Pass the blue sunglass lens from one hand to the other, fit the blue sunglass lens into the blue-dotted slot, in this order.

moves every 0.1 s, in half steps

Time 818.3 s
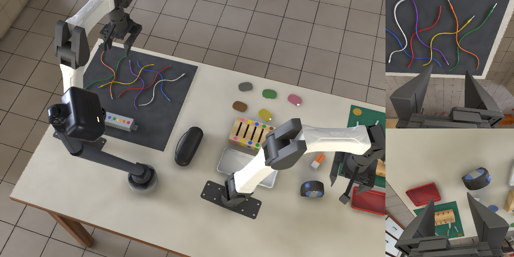C560 R603821372501600499409501542075 L415819515500600498409500541075

hold
R498502507500498500500
R494502517500492500500
R485506535500484500500
R476506556499474498496
R470506575499466498500
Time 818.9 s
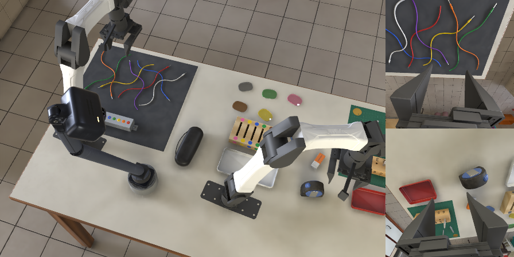C560 R602822377501600499406501534071 L415819515500600498409500541075

R464504588499458498497
R460506595499454498500
R457506599499452498500
R458506600499454498500
R457506599499454498496
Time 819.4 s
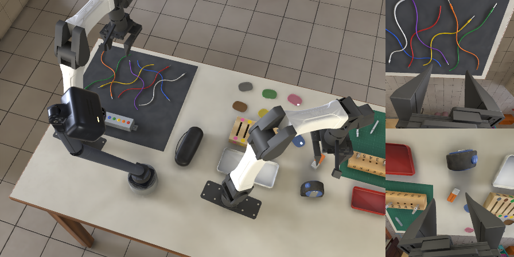C560 R594823397502600500400502503068 L415819515500600498409500541075

R456506597499454496500
R456506595499452496500
R460510593499454498500
R463514590499458498500
R465528581499466498500
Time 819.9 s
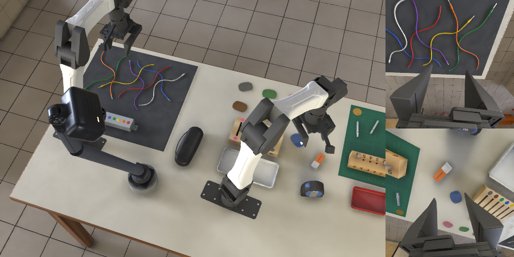C560 R587825416504600501404504473064 L415819515500600498409500541075

R472548570498476501497
R478562557498484501497
R482568545498492501497
R486560533498496501497
R491546522
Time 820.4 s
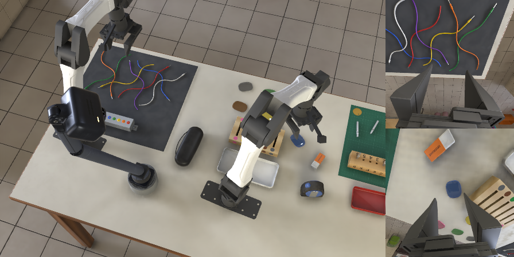C560 R582836430504600501409504459061 L415819515500600498409500541075

R494530513
hold
hold
hold
R497512497
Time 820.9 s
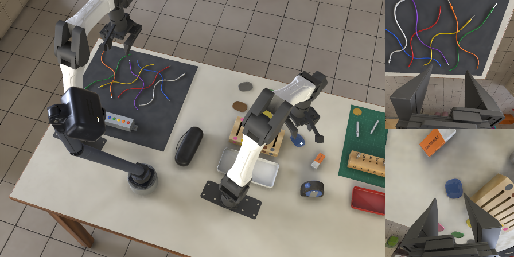C560 R581839432504600501409504459061 L415819515500600498409500541075

R494518496
R490528491
R488532490498502501496
R490534491
R494530494
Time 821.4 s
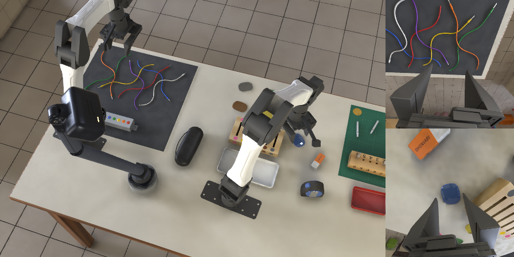C560 R579845431503600501409503459057 L415819515500600498409500541075

R497524497
R497520497
hold
hold
R497510497498500501496
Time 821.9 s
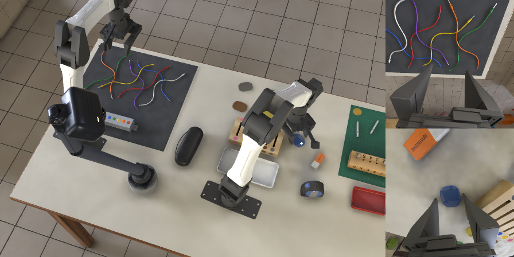C560 R579847431504600501409504460057 L415819515500600498409500541075

hold
R497510499497500499496
hold
R500508500500500500496
hold
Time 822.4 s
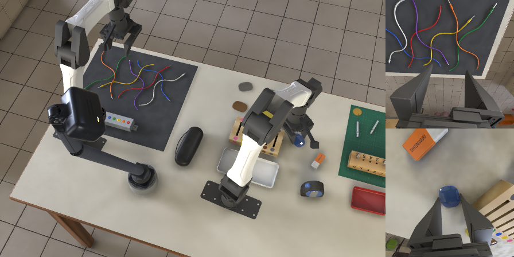C560 R579847430504600500409504460045 L415819515500600498409500541075

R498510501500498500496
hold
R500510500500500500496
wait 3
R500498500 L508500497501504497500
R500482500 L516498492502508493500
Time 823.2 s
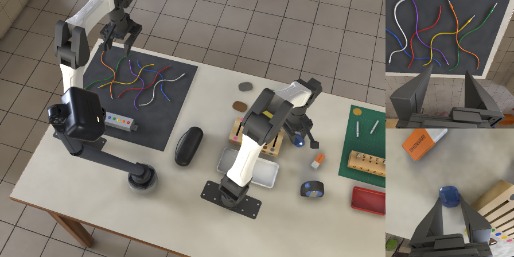C560 R579847430504600500409503460041 L415819515500600499409501542075

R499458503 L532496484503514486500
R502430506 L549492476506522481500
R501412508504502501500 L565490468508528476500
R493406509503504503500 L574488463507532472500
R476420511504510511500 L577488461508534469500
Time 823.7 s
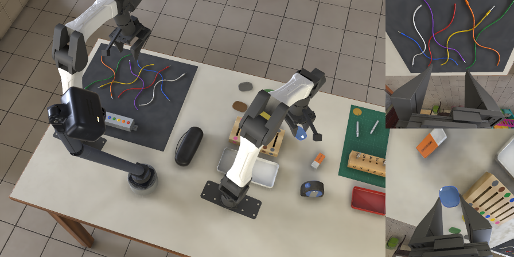C560 R578832431501600500408501461042 L427818509516599501419513558075

R465440510502516518500 L577488461508534469500
R452458515505524526500 L577488459508534469500
R444474521505528530500 L577488459508534469500
R436484523503530533500 L579488459508534469500
R432490525502530535500 L579488459510536469500
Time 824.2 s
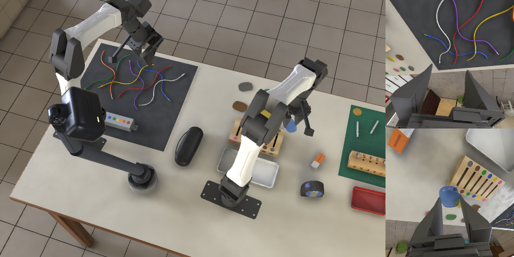C560 R568825434485599505404486476041 L442816501536593499438524575075

R432490525502530535500 L579490459510536469500
R435488526502530535500 L575490460508534469500
R435486526502530535500 L575490460508534469500
R435484526503530537500 L577490459508534469500
R437484525503530537500 L579488459508536469500
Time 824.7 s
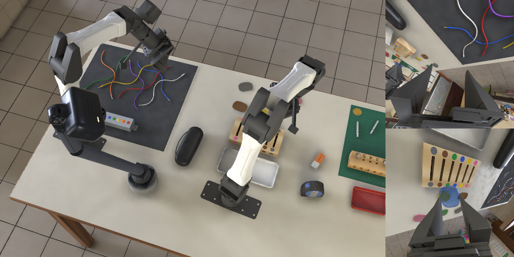C560 R553823440459590514409459498041 L459814492556582492468531590075

R437482527503530537500 L577486459508536469500
R435480526501530538500 L576486457510536469500
R434480524499528539500 L574488458510534469500
R435480521499528539500 L574488458508534469500
R437480521498528537500 L576486457508534469500
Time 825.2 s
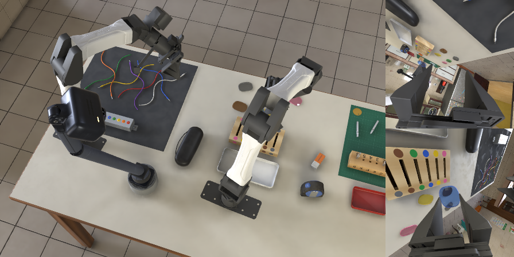C560 R540818445441576526425436515041 L475811483570568481498529596075

R438478523498528537500 L576486457508536469500
R437474527501528538500 L576490457508536469500
R439474526501528538500 L576492457506536470500
R441476524501528538500 L577490459508536469500
R444478521498526535500 L579488459508536469500
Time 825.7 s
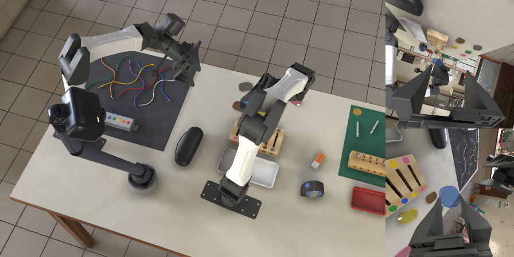C560 R529814450430560538447420527041 L489809475576555466526522594075

R449478517499524532500 L578488457510536469500
R460480512499518526500 L578488457508534469500
R473486508501512519500 L576490457508534469500
R485492505 L572494459508528474500
L567500461505524479500
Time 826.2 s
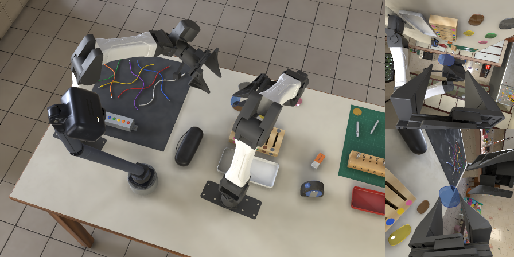C560 R521811453426547547465412533041 L505806466577540450551509586075

R496496501501502502500 L552504468503516486500
R496496499 L540506475
L522504485501506496500
hold
L507500495
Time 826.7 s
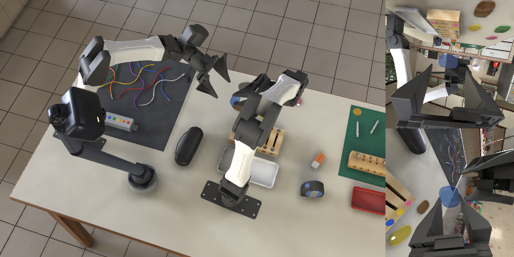C560 R521811453426547548466412534041 L512807461575536445557505582075

hold
L506500498
L512502493499500498500
L521502486496498499500
L530502476492496501500
L537504472490494502495
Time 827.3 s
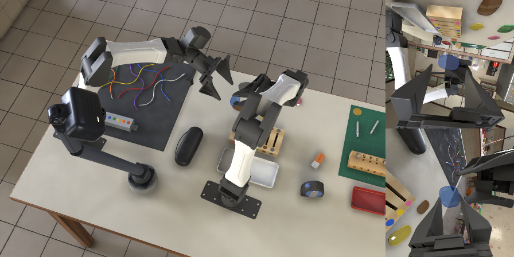C560 R521811453426547548466412534041 L515808458576535445556507582075

L542504470490494502500
L541506472492494503496
L535506479
L525508487498498501500
hold
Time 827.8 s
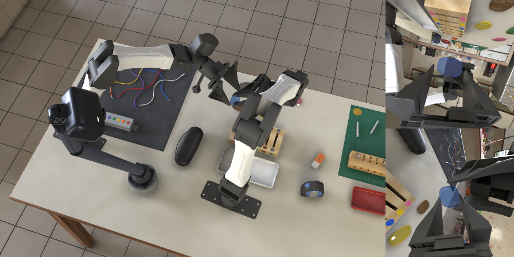C560 R521811453426547548466412534041 L521809453577534446554512584067

hold
hold
L506500500500500500496
hold
L504502499500500500496
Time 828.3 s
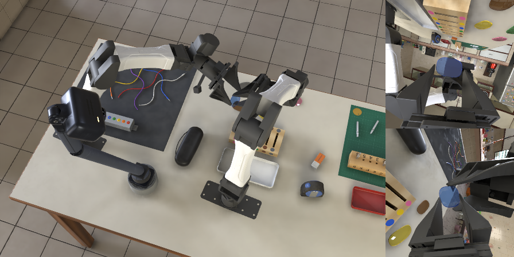C560 R521811453426547548466412534041 L522809454577534446554511584063

hold
L502504499500500500496
hold
L503502497500498500496
L504502499
hold
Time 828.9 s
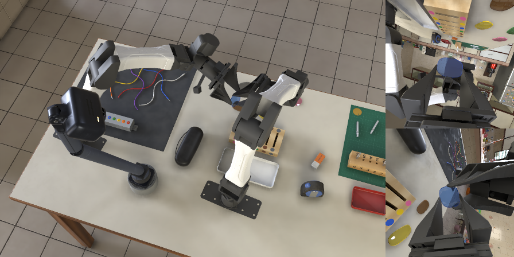C560 R521811453426547548466412534041 L522809453577533446554512583055

hold
R496496499501500502517
hold
R497496499
hold
R499494498
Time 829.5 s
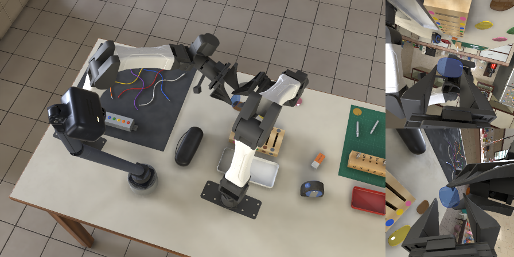C560 R521811453426547548466412534058 L522809453577533446554512583055

R506490494
R519486489501502502500 L505506496503498501500
R539480484501506502500 L510510492503496503500
R557482481497512503500 L518518481507494508500
R571488478494518506500 L530528470510490516500
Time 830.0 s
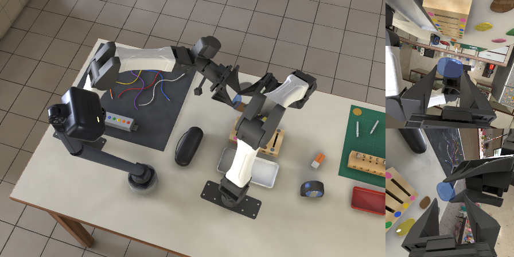C560 R527809450427547550468412535058 L523810452577536448552511585055

R580496479491526510500 L541538460514486521500
R585504482489534510500 L547548449518482525500
R587510483490538512500 L550554445521482529500
R590512484488540513500 L550558444521482529500
R591512486488540513500 L544556450518484525500
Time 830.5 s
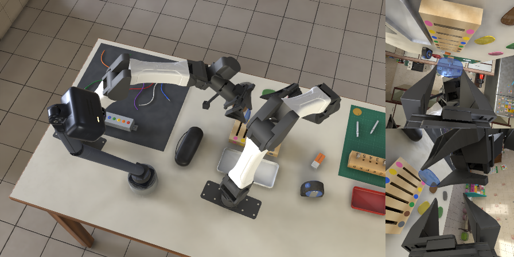C560 R544809446436546562484413548058 L532819442575555462540507591055

R591510488488542513500 L536550457515486522500
R587510488490540512500 L526540467510488516500
R581508488490536512500 L517530477506492511500
R567508491491530510500 L510520486
R551506494494522506500 L505512492501498504500
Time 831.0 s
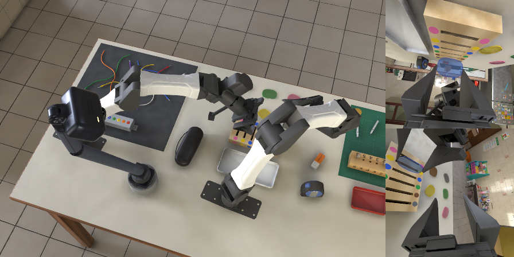C560 R562812443452546574508418556058 L538827435571565473533504594055

R535504496495516504500
hold
hold
hold
L502510499499500503500
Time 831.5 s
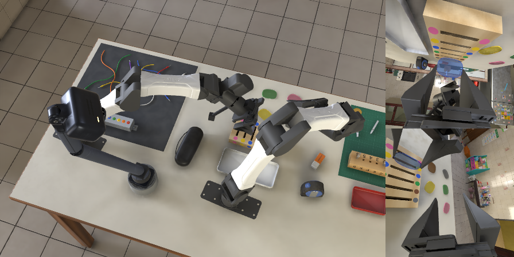C560 R565812442455547576511419557058 L538827435571566473532504595055

L503518501497500503500
R506502500 L504526499498500505500
L501528497496500506500
L502526499
L502526499499500503500
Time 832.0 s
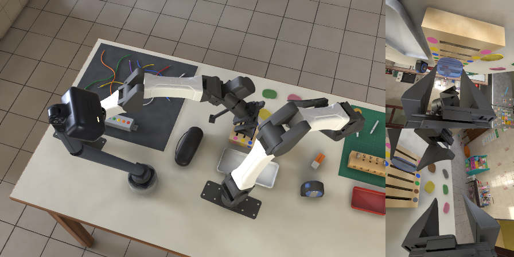C560 R565812442455547576511419557058 L538832435568567472532507594055

L503528501501500502500
L501534504499500504500
L501538504500500506500
L503536501
L501524504501498504500
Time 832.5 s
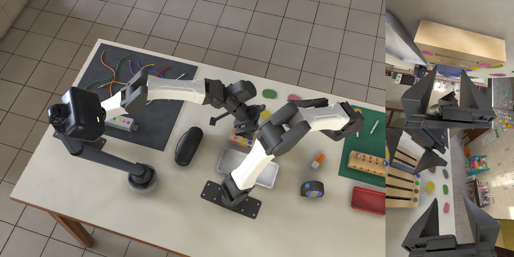C560 R565812442455547576511419557058 L539837435567569472532507594055

hold
hold
L499502504501500502500
L501494502
L499494498
L498498501501500502512
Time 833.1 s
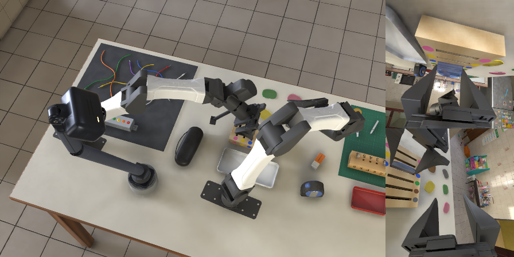C560 R565812442455547576511418557058 L539836435567569472532507594056

hold
L501504502
hold
L501502502
L499494503
L494486502
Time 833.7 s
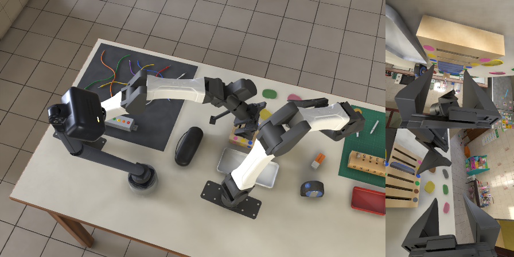C560 R565812442455547576511418557058 L538835435567569472532507594067

L485468505
L476444509
L467420514
L463410516
L467420514
